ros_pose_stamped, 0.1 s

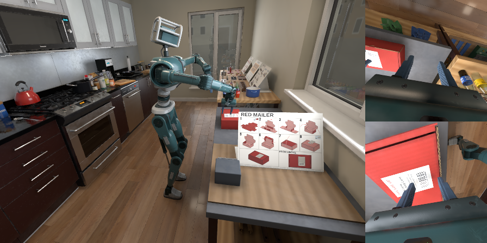R 507 -29 107, -8 25 -96, -100 0 8, 56. L 373 235 224, 22 1 -98, 1 100 1, 59. Base. Camera 415 -1383 648, -19 89 -42, 98 18 -6
right_pose: {position: {x: 0.5067, y: -0.0289, z: 0.1070}, orientation: {x: -0.698, y: 0.704, z: 0.119, w: 0.060}}
right_gripper: {position: 0.0561}
left_pose: {position: {x: 0.3727, y: 0.2352, z: 0.2236}, orientation: {x: 0.005, y: 0.994, z: 0.004, w: 0.111}}
left_gripper: {position: 0.0595}
base: {forward: 0.0000, left: 0.0000, turn_left: 0.000}

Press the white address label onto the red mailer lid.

right_pose: {position: {x: 0.5069, y: -0.0285, z: 0.0997}, orientation: {x: -0.695, y: 0.705, z: 0.130, w: 0.048}}
right_gripper: {position: 0.0581}
left_pose: {position: {x: 0.3728, y: 0.2353, z: 0.2235}, orientation: {x: 0.005, y: 0.994, z: 0.004, w: 0.111}}
base: {forward: -0.0001, left: -0.0002, turn_left: 0.000}
